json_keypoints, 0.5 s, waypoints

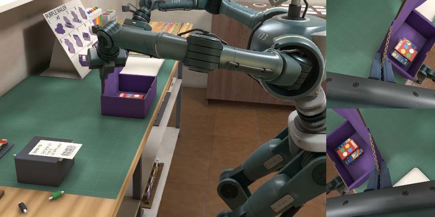R 609 -141 160, 31 56 -77, 88 -48 0, 2. L 611 152 159, 28 -55 -79, -89 -46 0, 2. Base. Camera 235 1382 615, 13 -90 -41, -99 -16 3
{"right": {"points": [571.8, -207.2, 252.3, 599.2, -135.2, 159.5, 618.5, -145.9, 159.6]}, "left": {"points": [577.0, 217.9, 253.7, 601.3, 146.9, 159.4, 620.9, 157.0, 159.4]}, "base": [0.0, 0.0, 0.000]}

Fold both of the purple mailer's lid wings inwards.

{"right": {"points": [514.2, -154.5, 250.2, 581.3, -110.5, 160.4, 590.3, -128.4, 160.6]}, "left": {"points": [519.1, 166.5, 251.0, 583.7, 123.8, 158.7, 593.1, 141.6, 159.3]}, "base": [0.0, 0.1, 0.000]}
